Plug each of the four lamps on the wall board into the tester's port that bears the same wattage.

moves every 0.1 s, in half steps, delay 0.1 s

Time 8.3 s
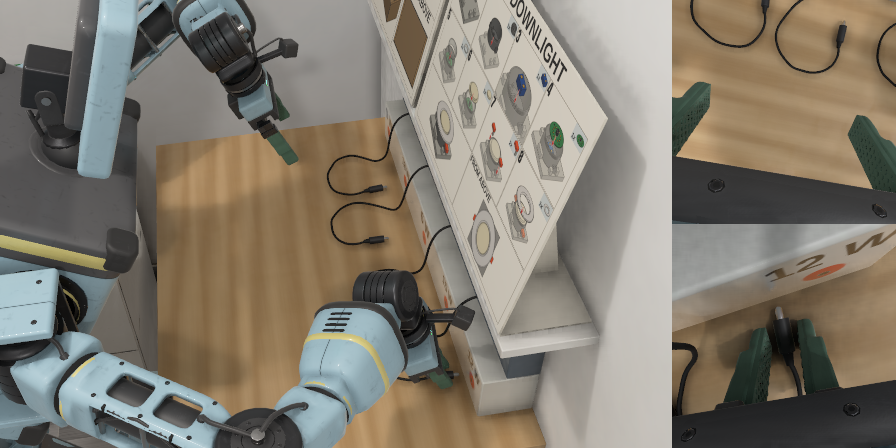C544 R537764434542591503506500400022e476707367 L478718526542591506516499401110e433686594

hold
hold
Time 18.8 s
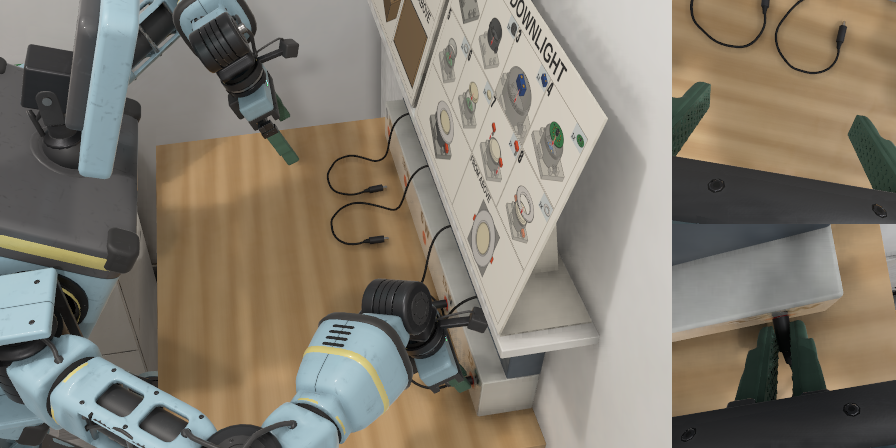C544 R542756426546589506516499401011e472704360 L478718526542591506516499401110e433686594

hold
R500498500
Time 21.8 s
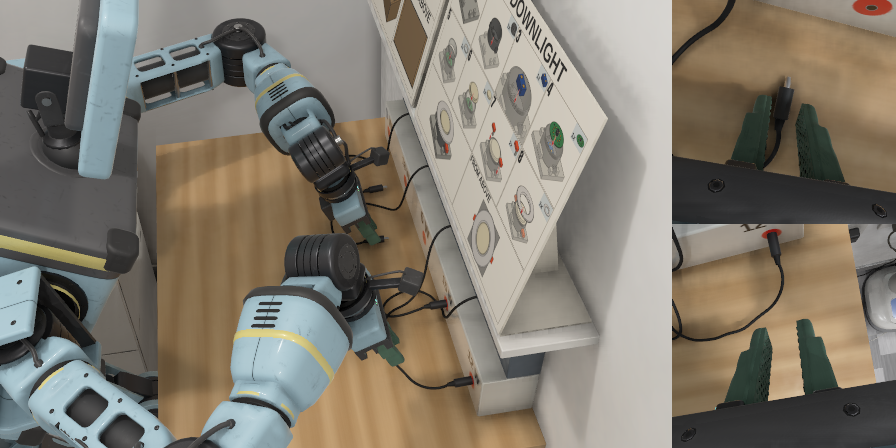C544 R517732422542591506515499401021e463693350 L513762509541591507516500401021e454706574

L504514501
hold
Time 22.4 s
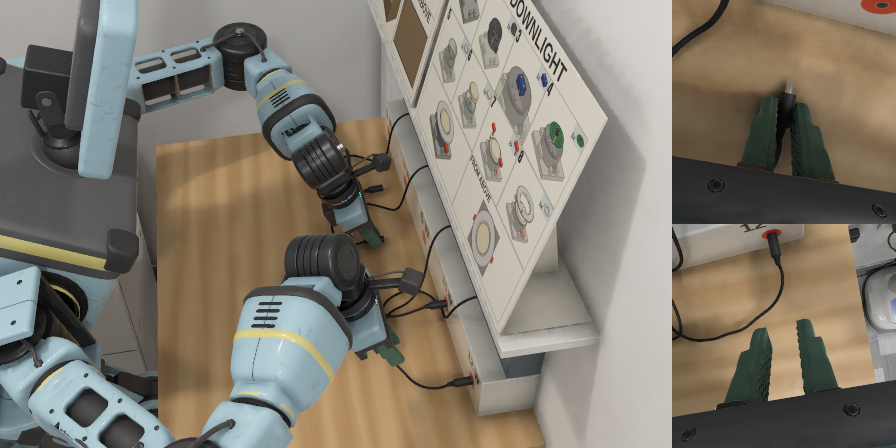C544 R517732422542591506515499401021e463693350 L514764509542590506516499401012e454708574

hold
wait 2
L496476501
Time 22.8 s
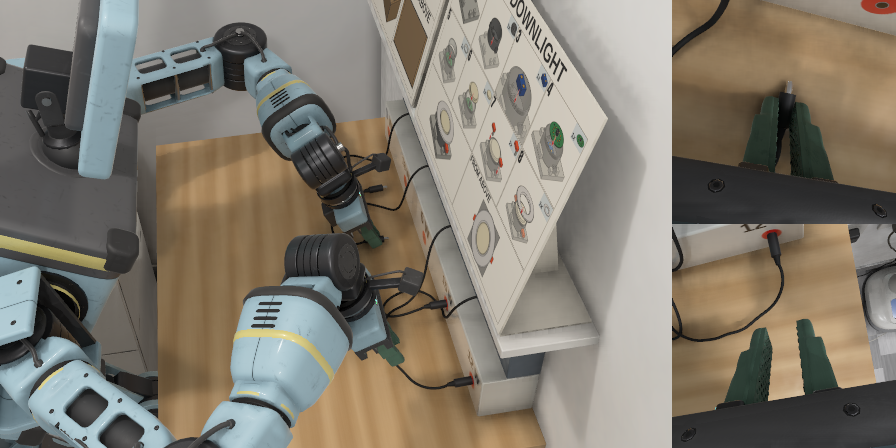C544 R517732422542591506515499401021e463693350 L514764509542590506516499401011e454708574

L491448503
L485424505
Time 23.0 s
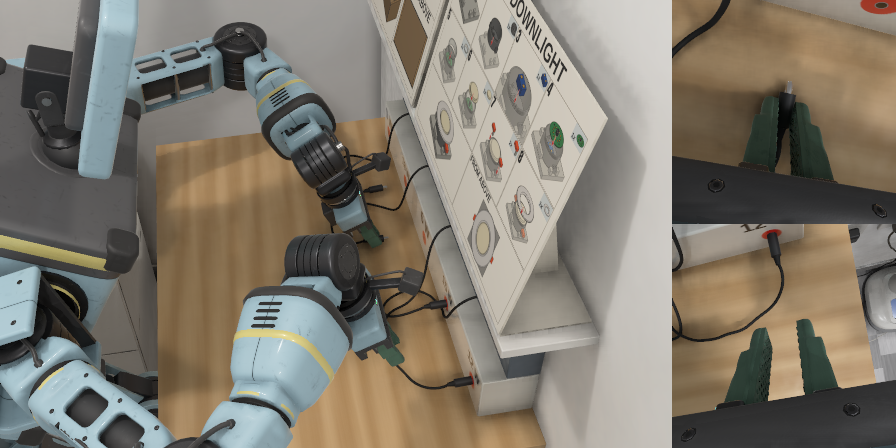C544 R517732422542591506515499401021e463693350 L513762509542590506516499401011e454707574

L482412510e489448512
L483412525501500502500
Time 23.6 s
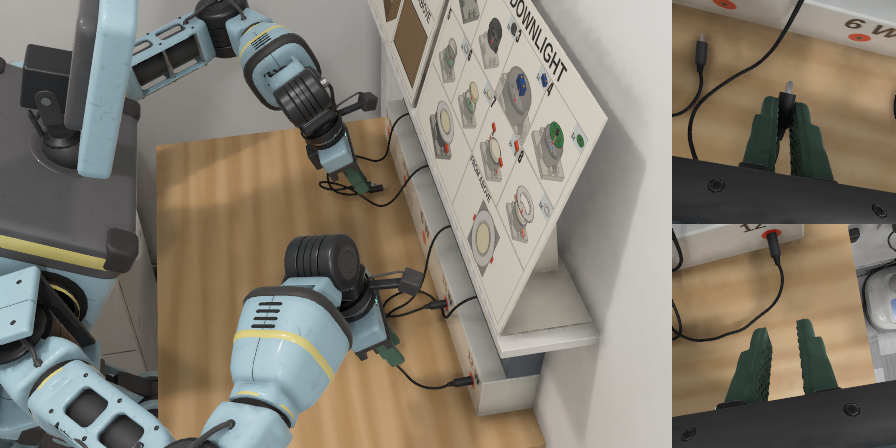C544 R517732422542591506515499401021e463693350 L508738519542591506516499401011e447695583

L487508596e437508562
L489512595
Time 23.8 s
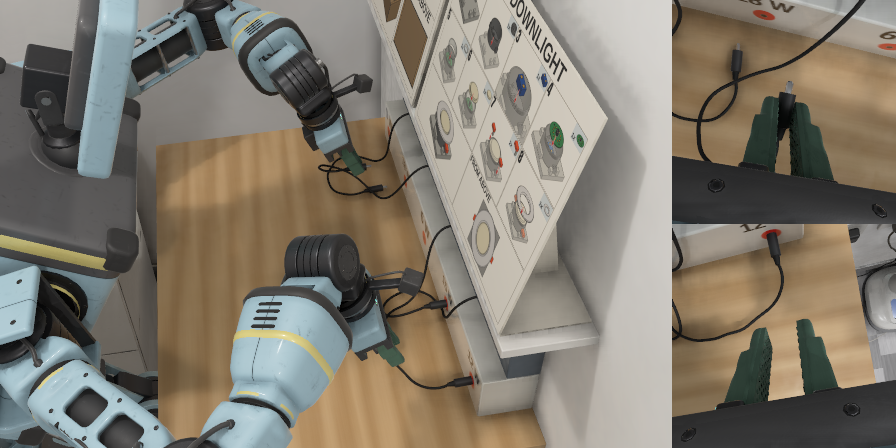C544 R517732422542591506515499401021e463693350 L506737530542591506516499401011e440697590

L488512598
L487510596
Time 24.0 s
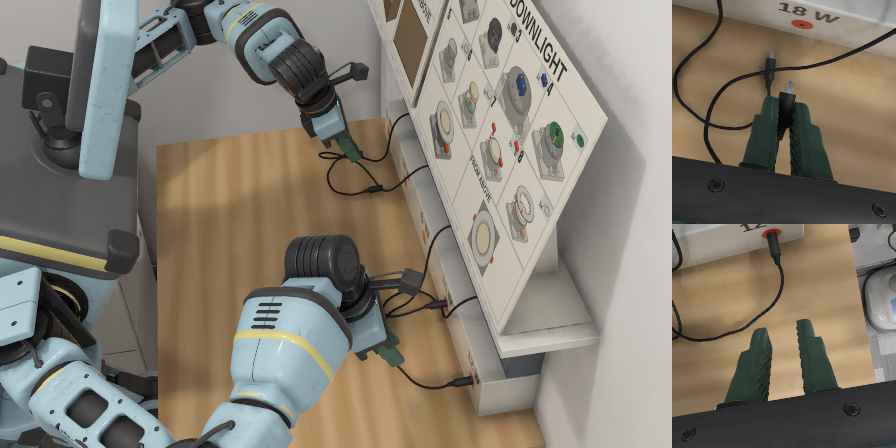C544 R517733422542591506515499401021e463694350 L505738540542591506516500401011e433698597

L489514595
L496522592e440510534
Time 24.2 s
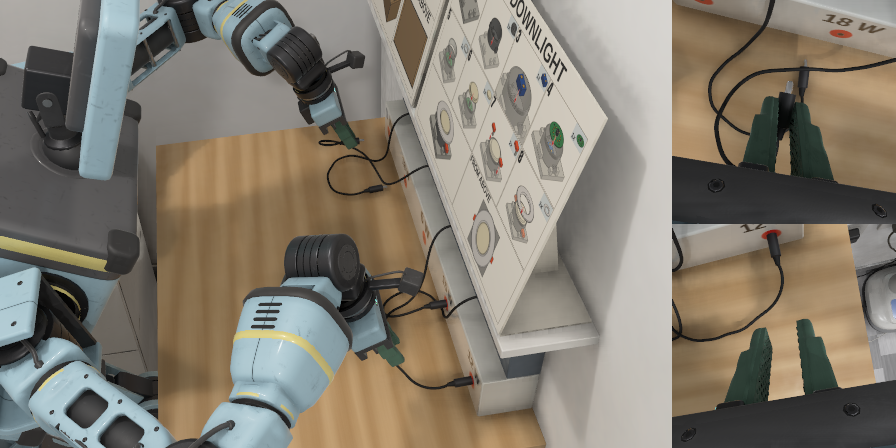C544 R517732422542591506515499401021e463694350 L504740551542591506516499401011e426700602

L505536587
R500500500 L519554572
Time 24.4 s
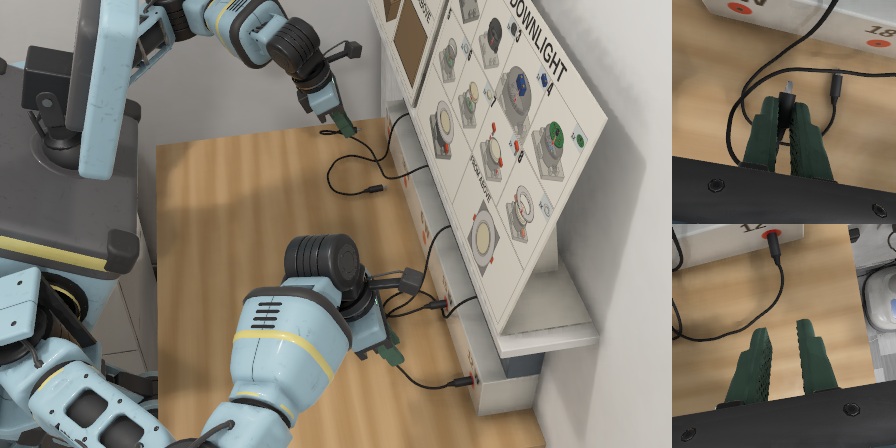C544 R517732422542591506515499401021e463693350 L503743564542591506516500401011e417702607

L532568550
L538558531
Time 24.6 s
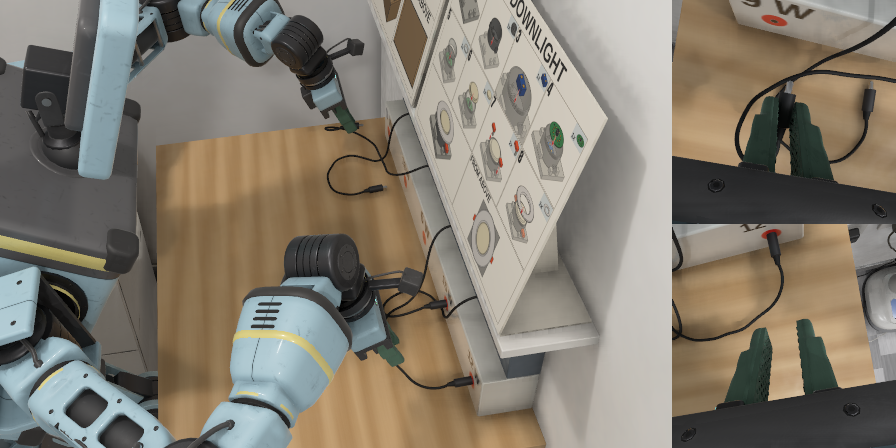C544 R517732422542591506515499401021e463694350 L505747570542591506516500401011e417703607

L533536516
L521516505
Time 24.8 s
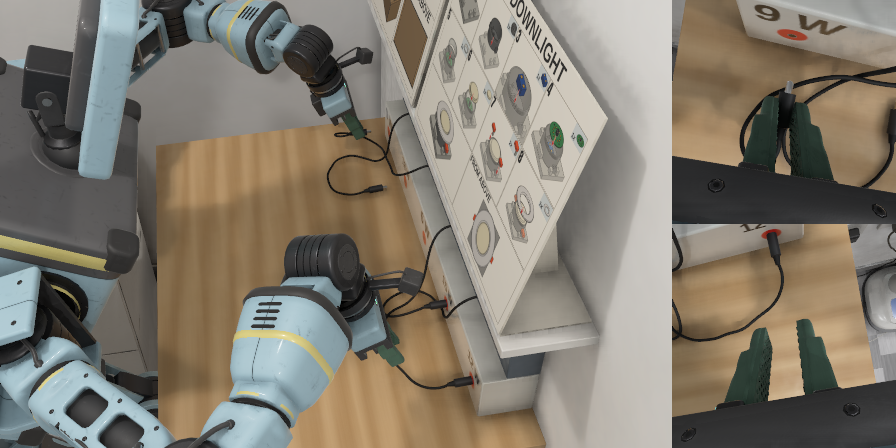C544 R517732422542591506515499401021e463694350 L509754574541591506516500401011e418706606

L507504502
hold
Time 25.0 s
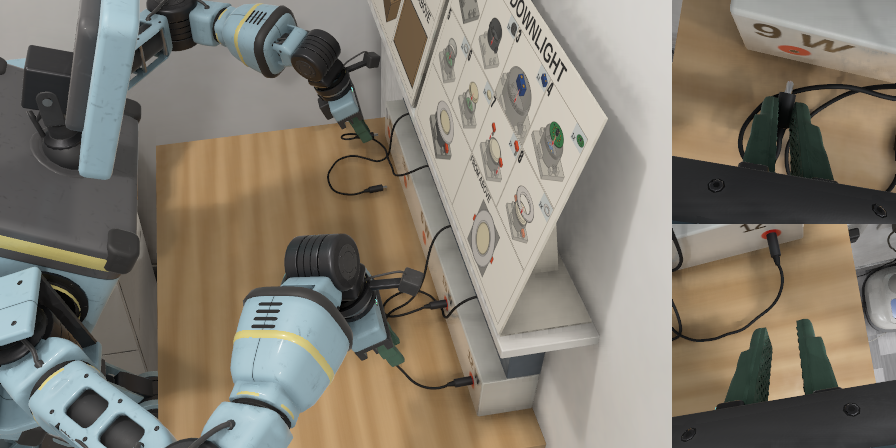C544 R517732422542591506515499401021e463693350 L512757574542591507516500401011e420707606

hold
hold
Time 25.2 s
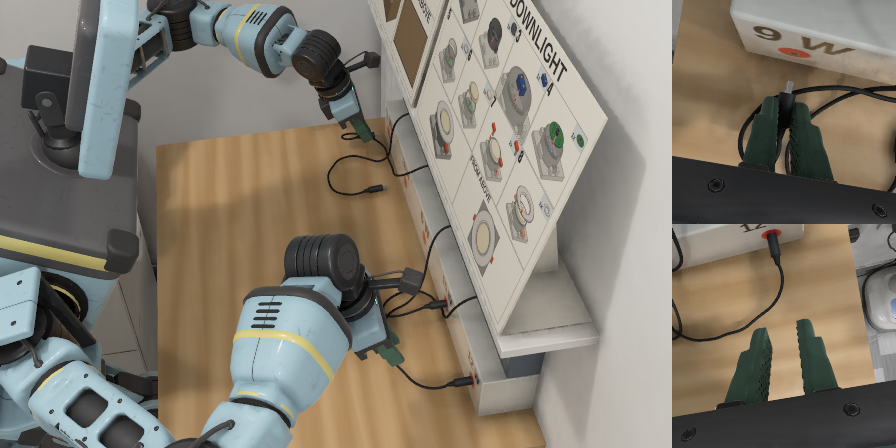C544 R517732422542591506515499401021e463693350 L512757575542591507516500401011e420707606

L514498504
L526498508
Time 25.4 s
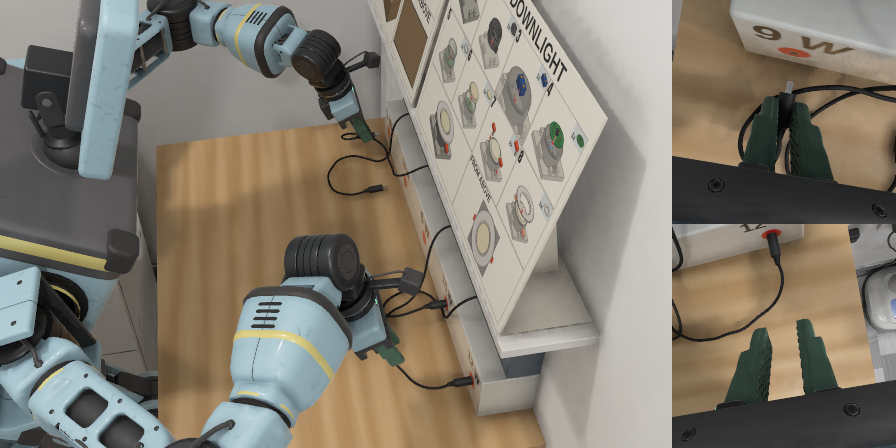C544 R517732422542591506515499401021e463693350 L512757575542591507516500401011e420707606

L526498508
L521500505
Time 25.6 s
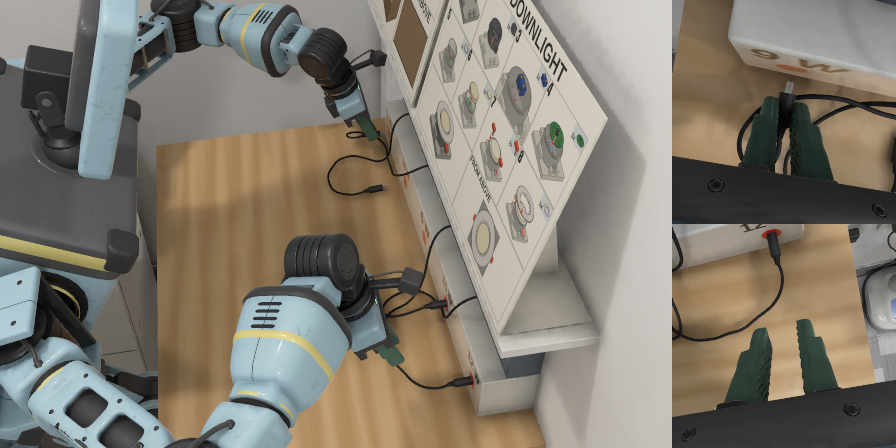C544 R517732422542591506515499401021e463693350 L515756575542591507516500401011e422707605

L518500502499500498500
L516500503
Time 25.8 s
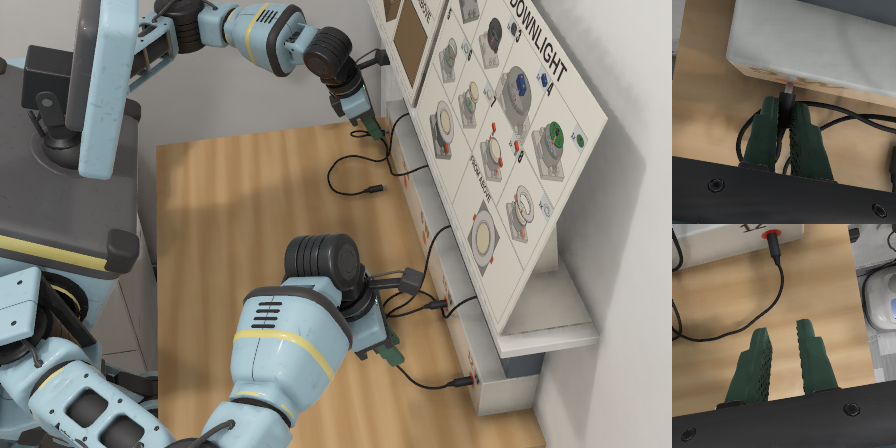C544 R517732422542591506515499401021e463693350 L517756576542591507516500401011e423707604

L520500503
L523500505e513492493
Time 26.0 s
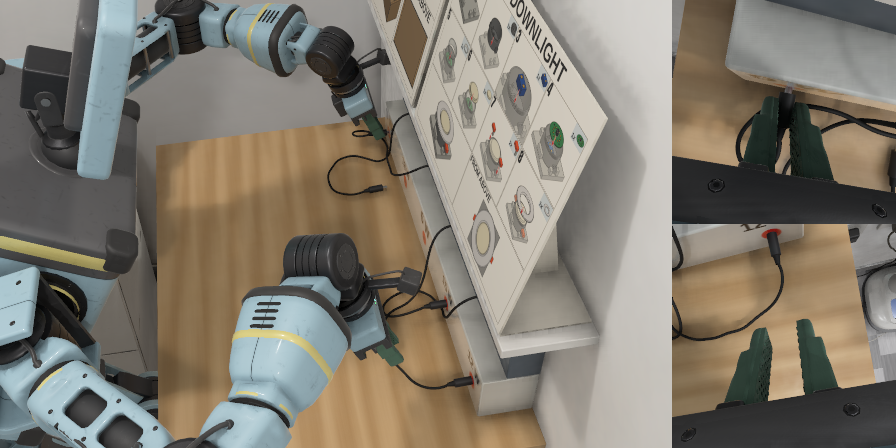C544 R517732422542591506515499401021e463693350 L518756576541591506516499401011e424707603

L520500503
hold
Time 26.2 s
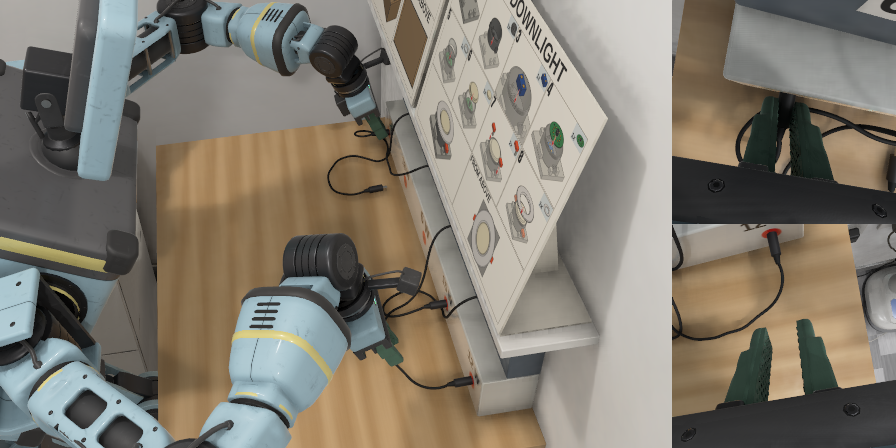C544 R517732422542591506515499401021e463694350 L519756576541591506516499401011e425706602

hold
hold
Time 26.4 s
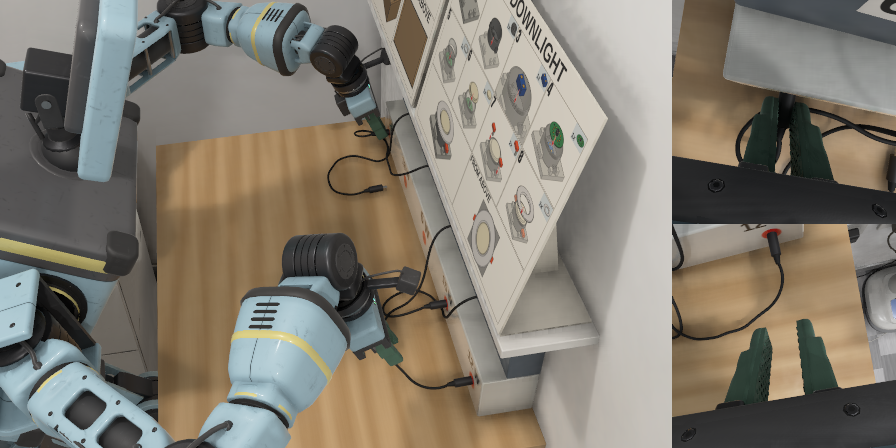C544 R517732422542590506515499401021e463694350 L519756576540591506516499401011e426706602

L505500502
L498500501
L496500499
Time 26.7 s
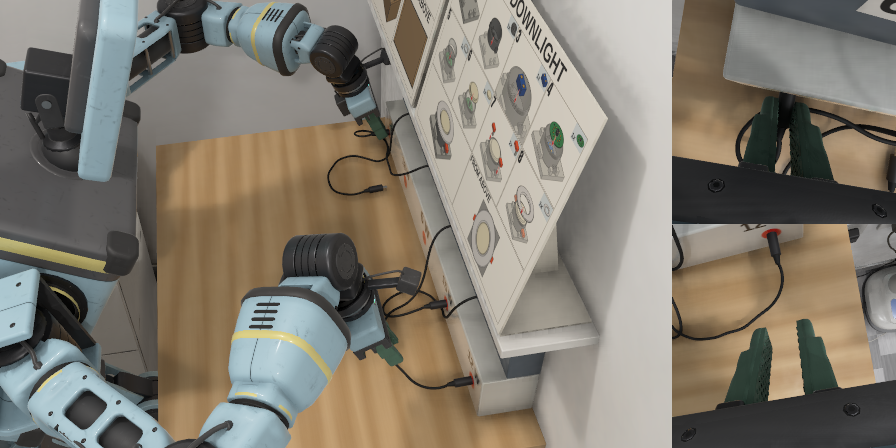C544 R517732422542591506515499401021e463694350 L519756576541591506516500401011e425706603

hold
hold
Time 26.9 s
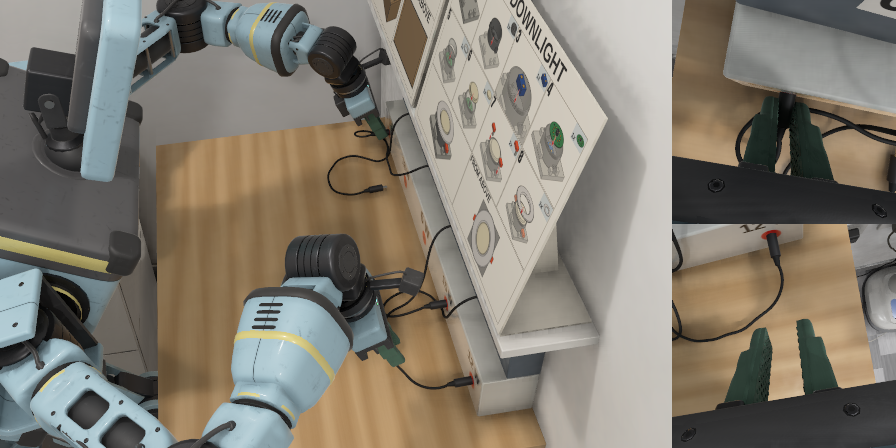C544 R517732422542591506515499401021e463694350 L519756576542590506516500401011e425706603

L497498499501500502514
L497498499501500502511
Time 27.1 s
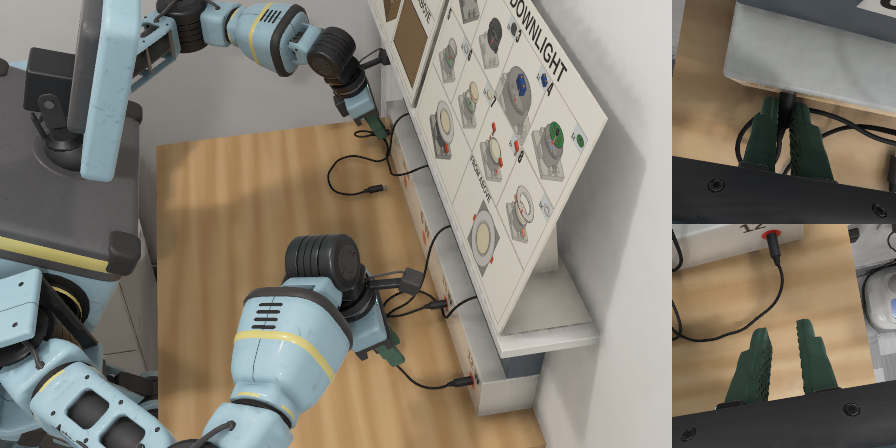C544 R517732422542591506515499401021e463694350 L519756576543590506516499401011e425706603

hold
hold
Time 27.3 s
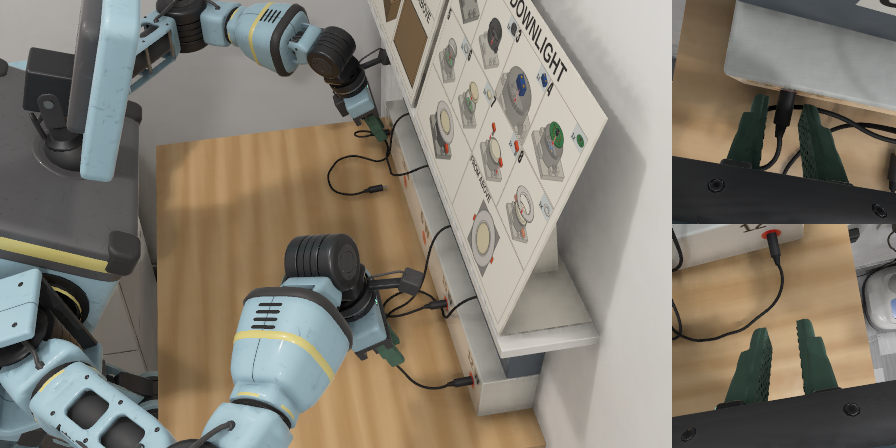C544 R517732422542591506515499401021e463694350 L519756576542591507516500401022e425706603

hold
hold
L491476499
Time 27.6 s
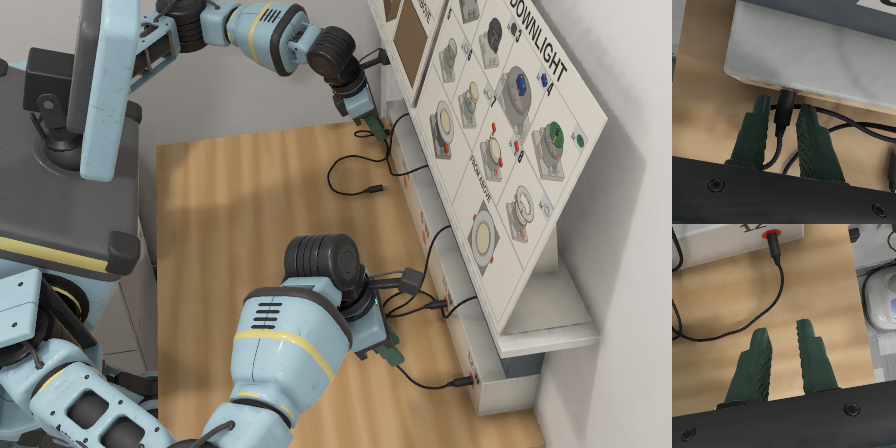C544 R517732422542591506515499401021e463694350 L518756576542591507516500401022e425706603

L481452494
L461448473
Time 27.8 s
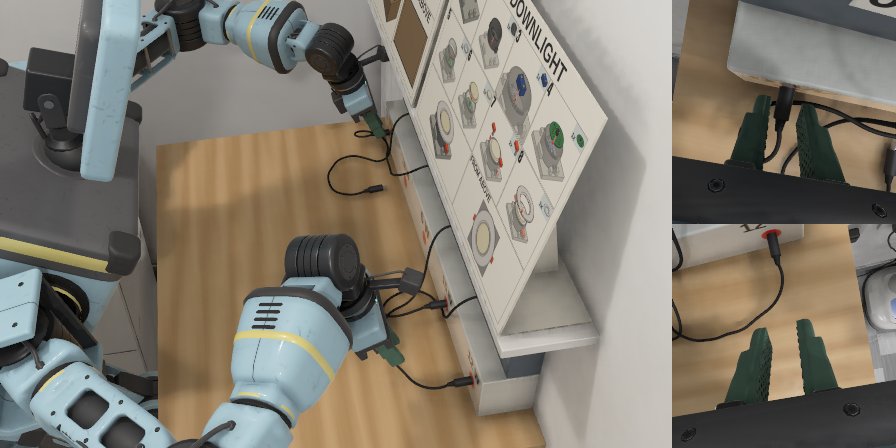C544 R517732422542591506515499401021e463694350 L517752576542590507516500401022e424706603

L447462446500498500500
L463482424500494500500
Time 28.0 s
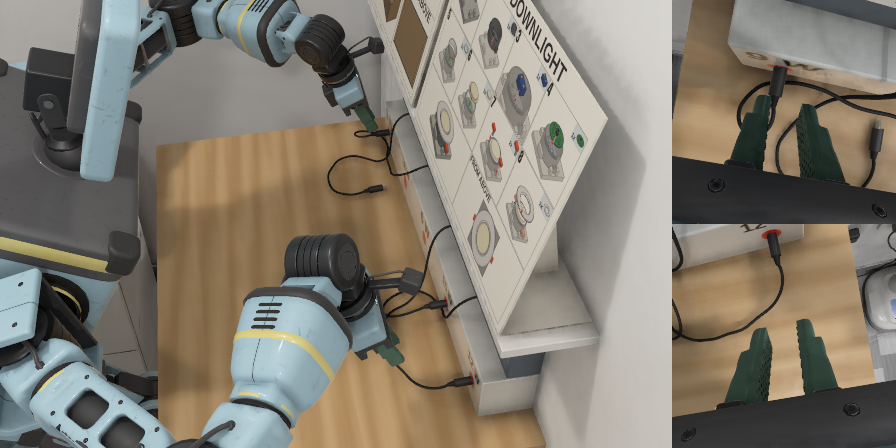C544 R517732422542591506515499401021e463694350 L512747572542590507516500401022e422704605

L485500410499490503500e539490478
L502514402499490503500e558492465
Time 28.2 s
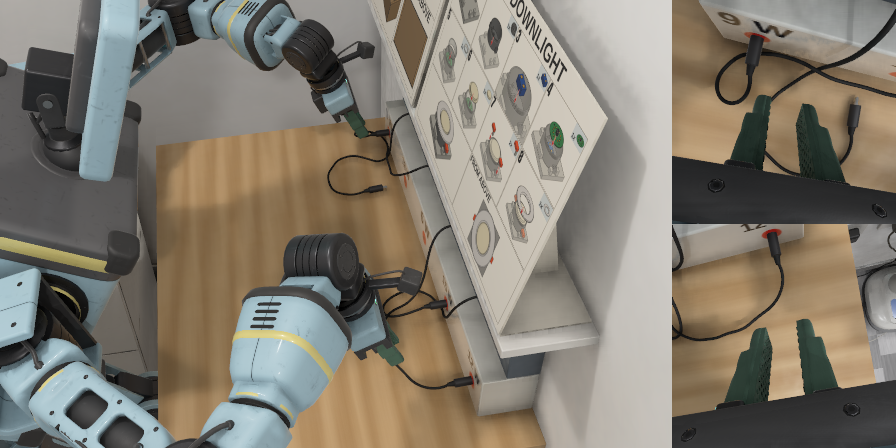C544 R517732422542591506515499401021e463694350 L509746563542590508519500402022e422703604

L510522407500490500500e562502459
L510528426e549510466
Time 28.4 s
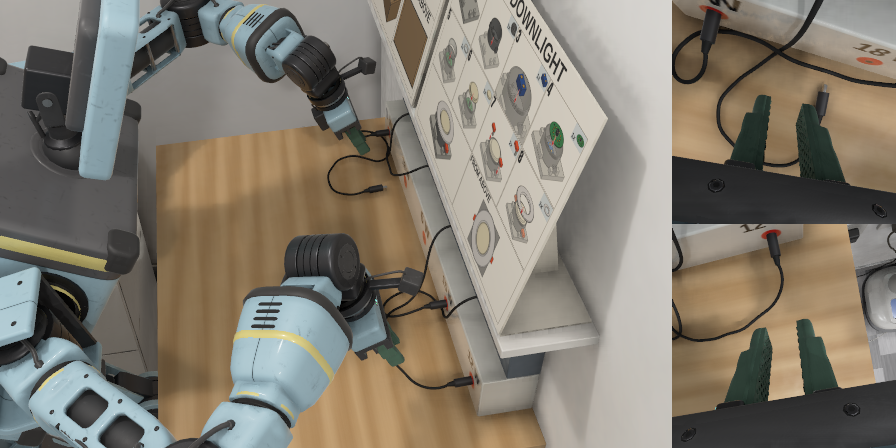C544 R517732422542591506515499401021e463694350 L510747552541591509523499403022e428702601

L509528452500498500500e535506473
L505518477e518502485
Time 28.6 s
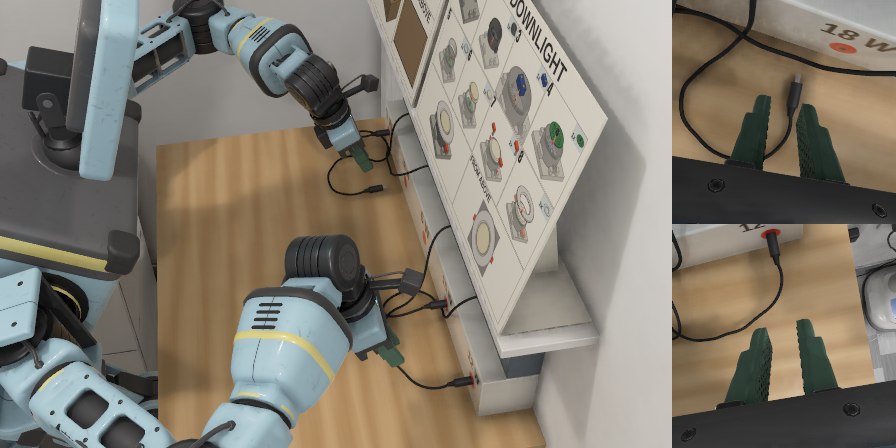C544 R517732422542591506515499401021e463694350 L511751545541591510525500403022e434703596

Le505504496
hold
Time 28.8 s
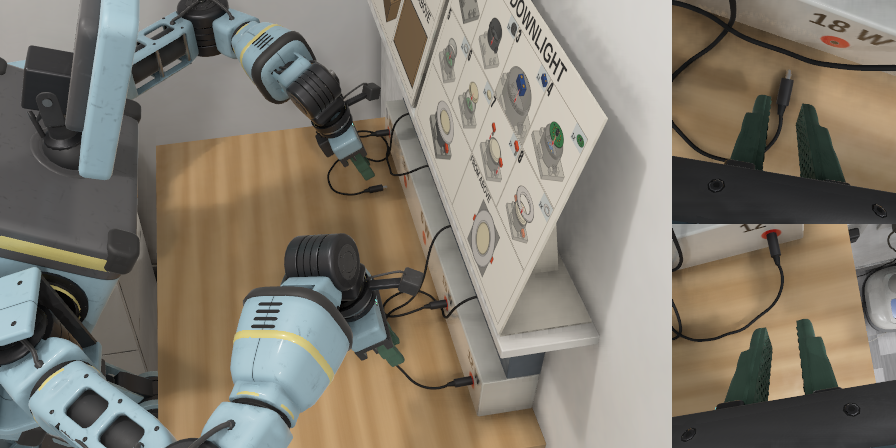C544 R517732422542591506515499401021e463694350 L511752543541591510525500403022e436703595

hold
L504514501
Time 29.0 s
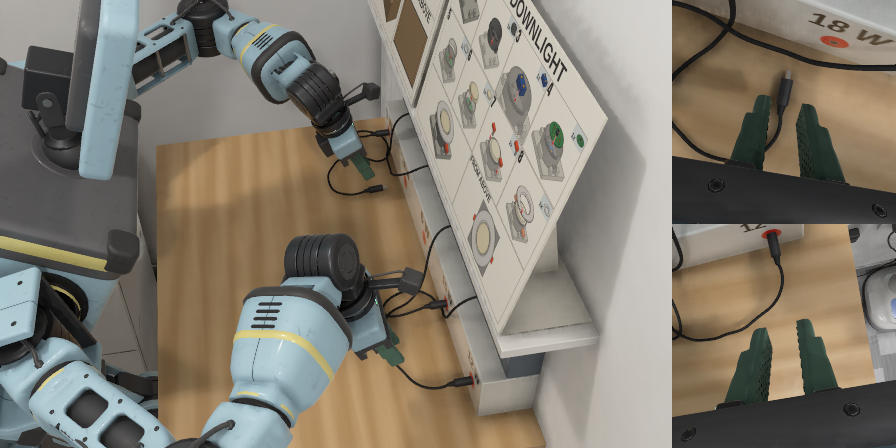C544 R517732422542591506515499401021e463694350 L511752543541591510525500403022e436703595

L511530500
L513542502
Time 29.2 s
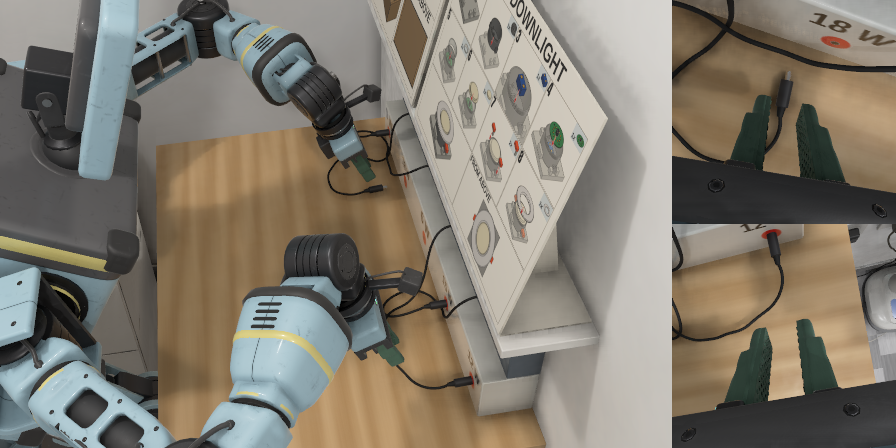C544 R517732422542591506515499401021e463694350 L512754543541591510525499403022e437704595

L514546504
L511540500
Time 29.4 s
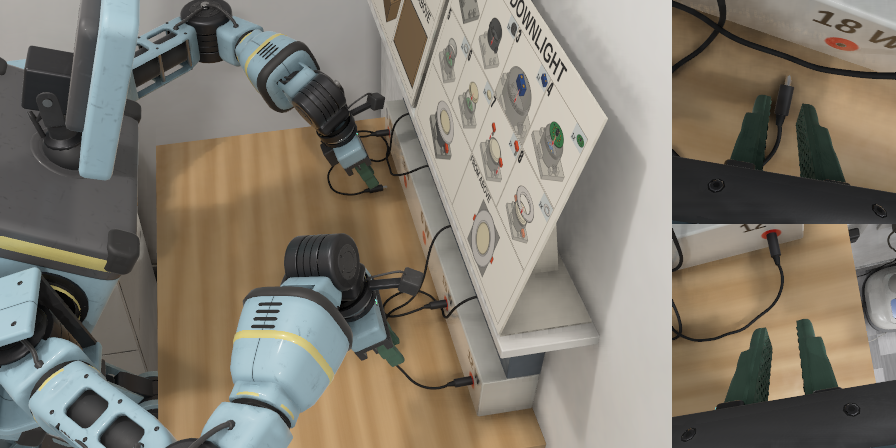C544 R517732422542591506515499401021e463694350 L513759543541591510525500403022e437706594

L507526502
L504512501
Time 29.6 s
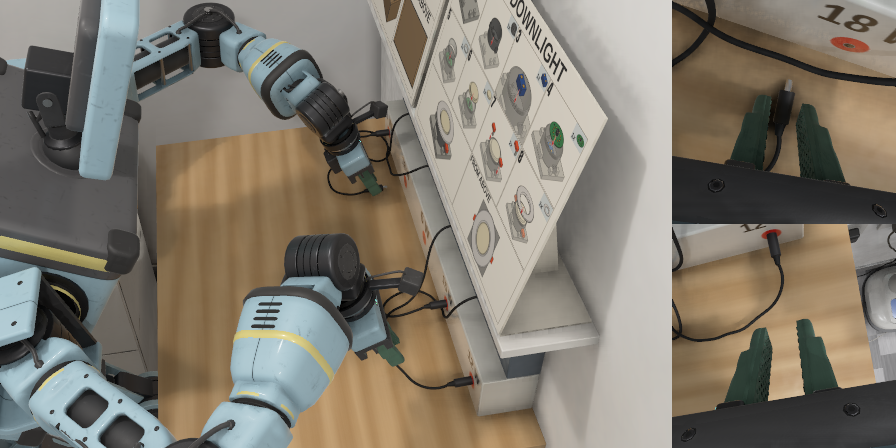C544 R517732422542591506515499401021e463694350 L514763543541591510525500403022e438709593

hold
L500500500
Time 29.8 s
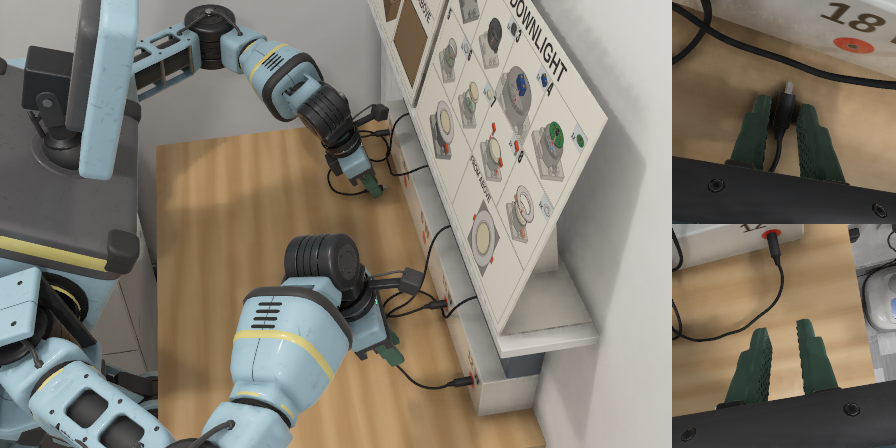C544 R517732422542591506515499401021e463694350 L515764543541591510525500403022e438709593

L498500501500500500478
hold
L500500500
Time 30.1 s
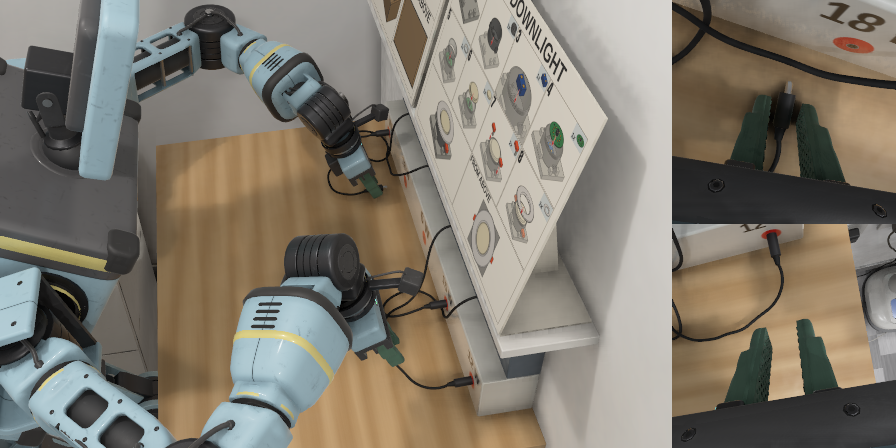C544 R517732422542591506515499401021e463694350 L515764543541591510525500403021e438709593

hold
hold
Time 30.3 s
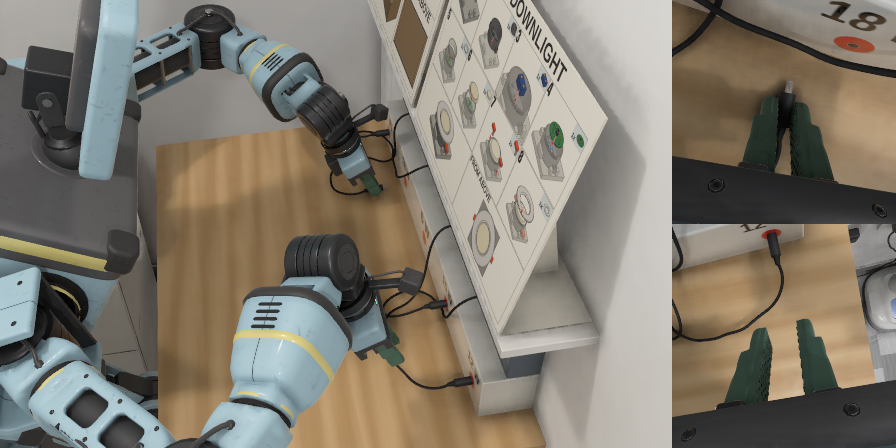C544 R517732422542591506515499401021e463694350 L515764543541591510525499403011e438709593

hold
L491474499
L485446493e497470503
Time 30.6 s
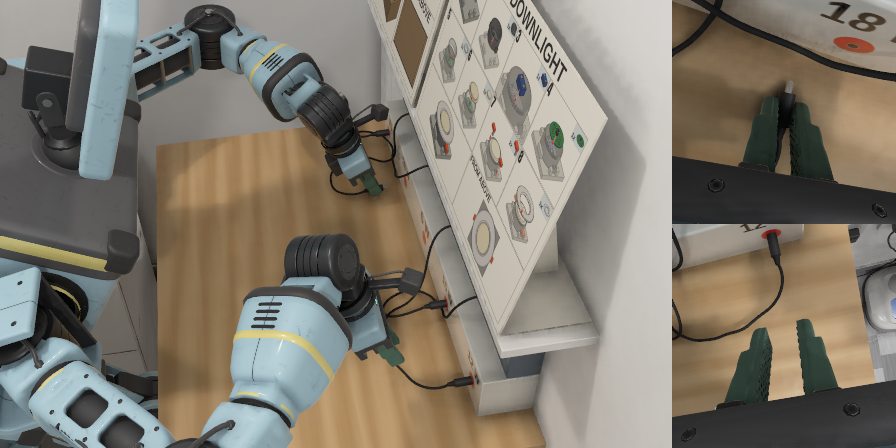C544 R517732422542591506515499401021e463694350 L515764543541591510525499403011e438709593

L484430472500502500500e508464493
L489436445501504502500e522468479
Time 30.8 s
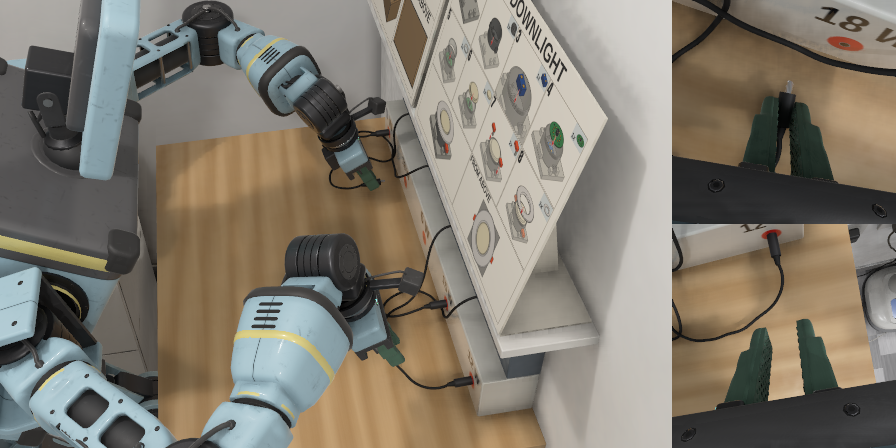C544 R517732422542591506515499401021e463694350 L513758543541590510525499403011e437706594

L502460421501504502500e545478454
L514488402500506500500e558488437
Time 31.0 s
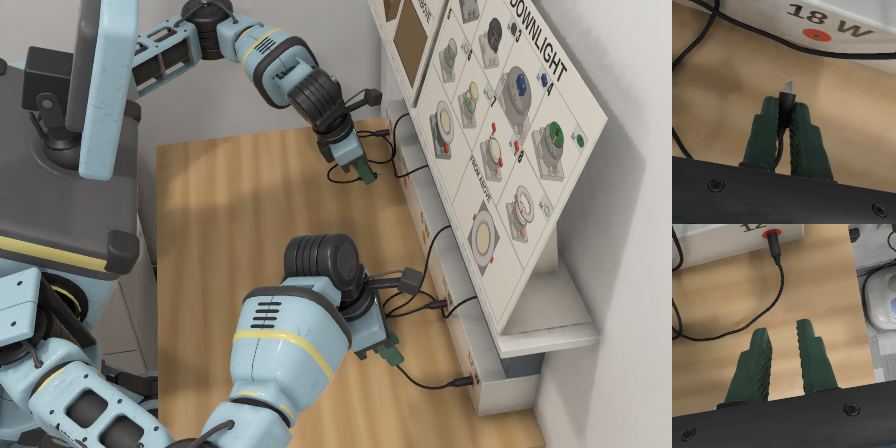C544 R517732422542591506515499401021e463694350 L511751537541591509523499403011e440703592

L520504395500506500500
L521506397500506500500
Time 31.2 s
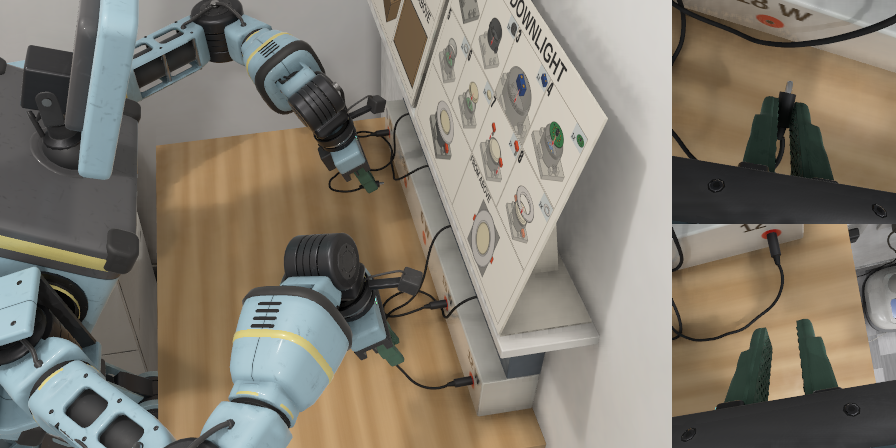C544 R517732422542591505515499401021e463694350 L513749526541591509521500402011e446702585

L529512401500506500500
L536520411499506498500e546506420
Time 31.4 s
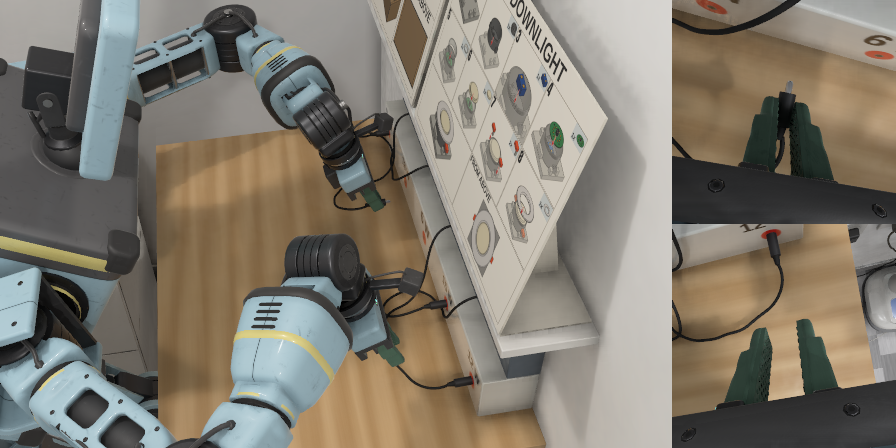C544 R517732422542591506515499401021e463694350 L515750515541591508519500402011e452702577

L540526439499504498500
L538526470
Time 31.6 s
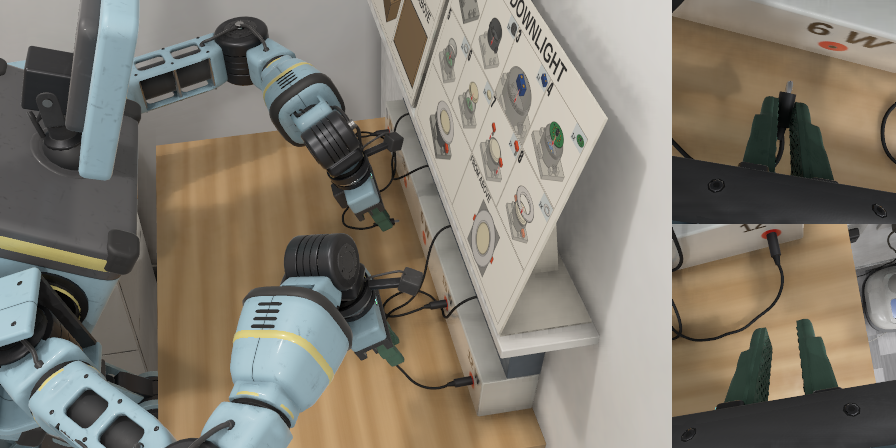C544 R517732422542591505515499401021e463694350 L519752505541591507517500401011e457703568

L525518491
hold
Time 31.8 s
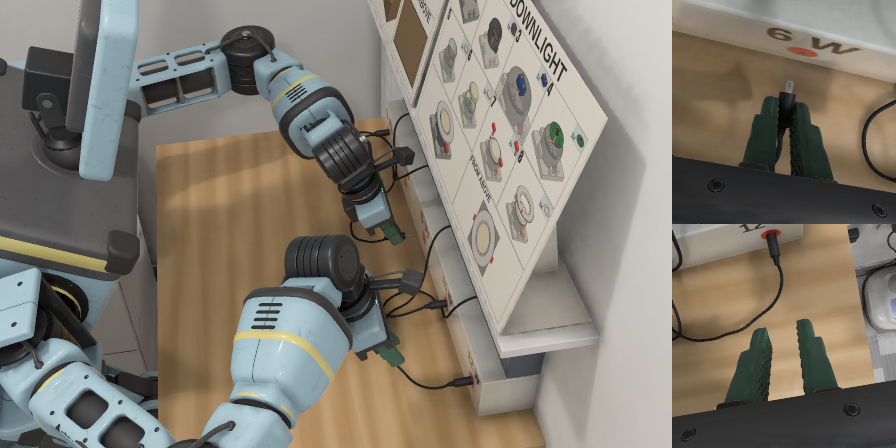C544 R517732422542591506515499401021e463694350 L524756501541591507517500401011e460705562

hold
hold
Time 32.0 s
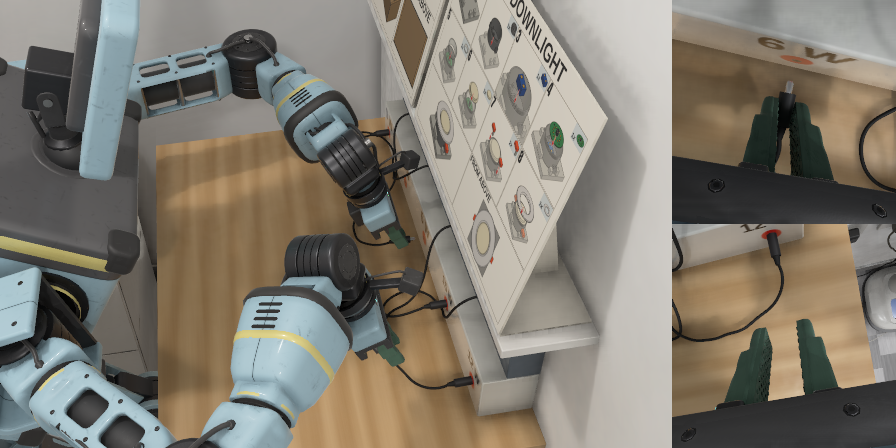C544 R517732422542591506515499401021e463694350 L524756501542591507517500401011e460705562

L511500500
L522502501
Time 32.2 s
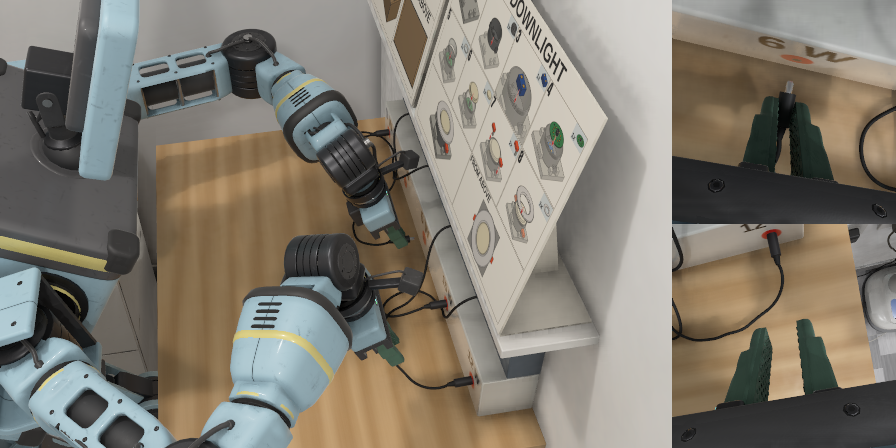C544 R517732422542591506515499401021e463694350 L524756501542591507516500401011e460705562

L522502501
L518500502
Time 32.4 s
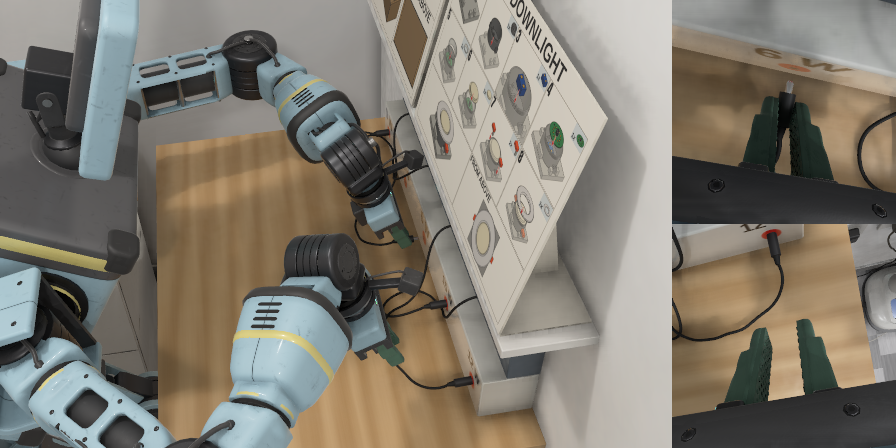C544 R517732422542591506515499401021e463694350 L527756501541591507517500401011e461705561

L516498503
L518500502
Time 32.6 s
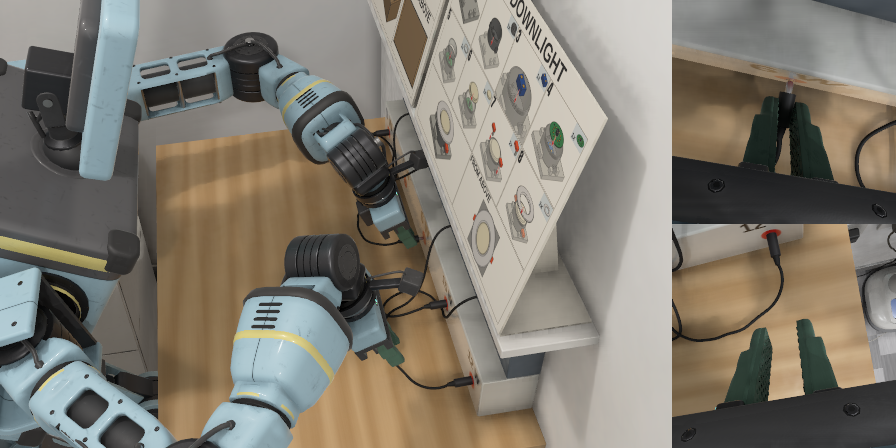C544 R517732422542591506515499401021e463694350 L529756501541591507517500401011e461705560

L522500503
L525500504
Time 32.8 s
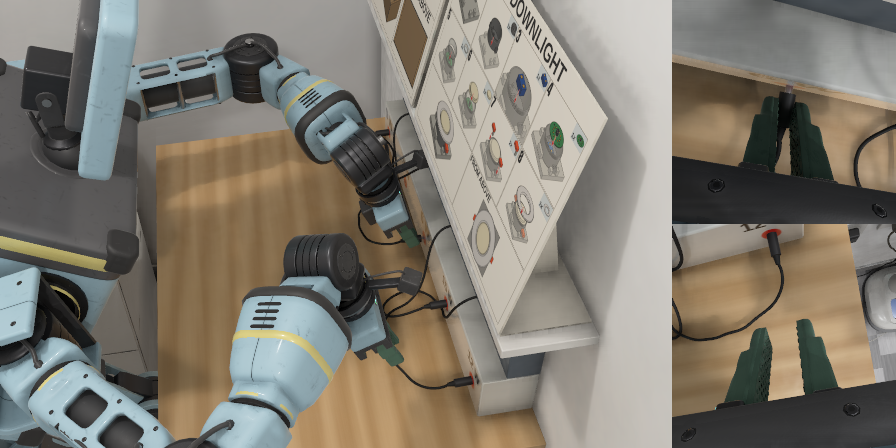C544 R517732422542591506515499401021e463694350 L530756501541591507516500401011e461705560

L520500503
hold
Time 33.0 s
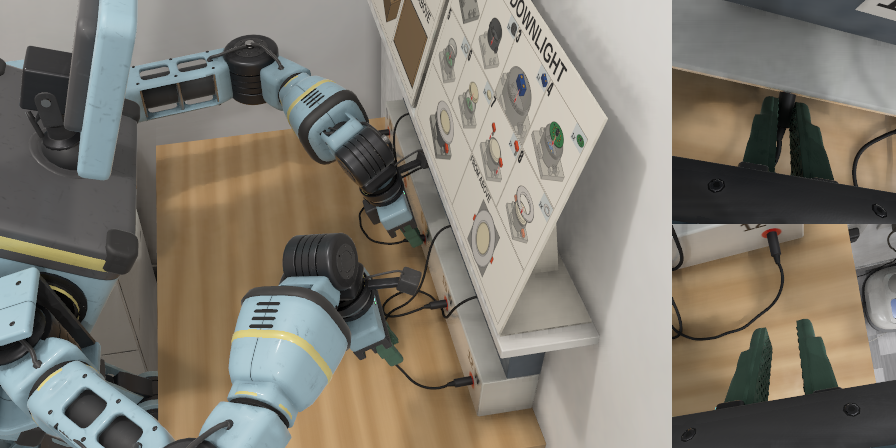C544 R517732422542591506515499401021e463694350 L531756502540591507517500401011e461706558

hold
L507500502
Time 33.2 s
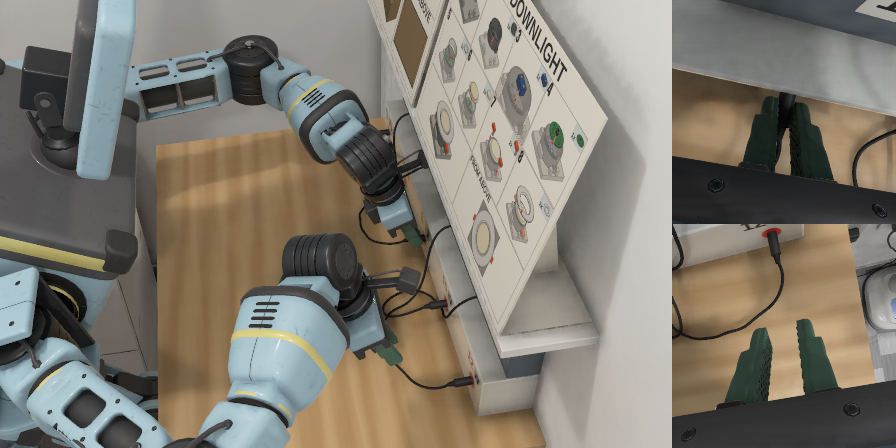C544 R517732422542591506515499401021e463694350 L531756502540592507516500401011e461706558

L498500501
L496500499
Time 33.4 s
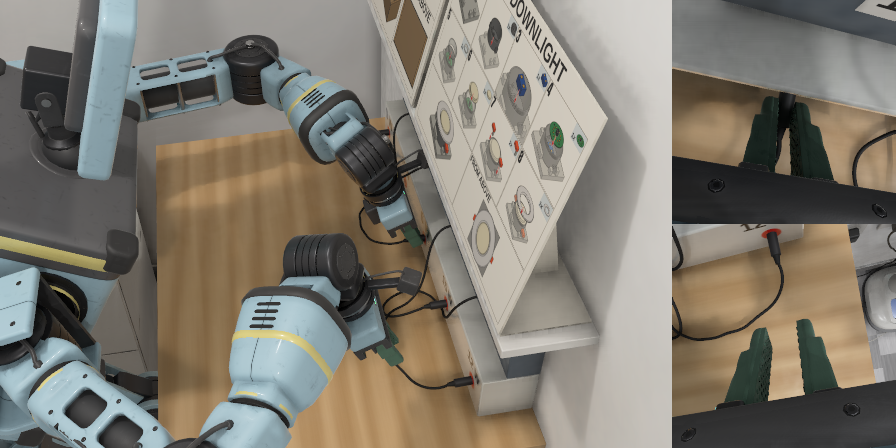C544 R517732422542591506515499401021e463694350 L531756502541591507517500401011e461706559

hold
hold
